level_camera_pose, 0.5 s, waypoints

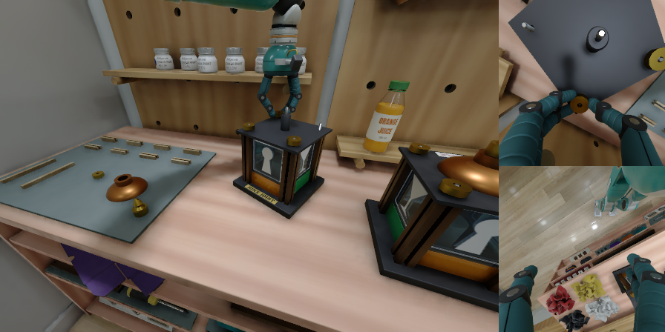R 345 -68 -206, 0 100 0, -71 0 71, 126, tips 0 -75 146, 12 74 147, -12 74 147. L 76 135 489, 2 100 1, -98 2 -21, 16, tips 0 16 145, 12 -16 146, -12 -18 146. Base. Head 45 32. Camera 318, 0 53 85, 100 0 0
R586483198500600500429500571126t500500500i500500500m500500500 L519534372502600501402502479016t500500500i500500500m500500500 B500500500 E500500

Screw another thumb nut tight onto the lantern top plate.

L519534373502600500413502549002t500485494i500511496m500512496 E499500
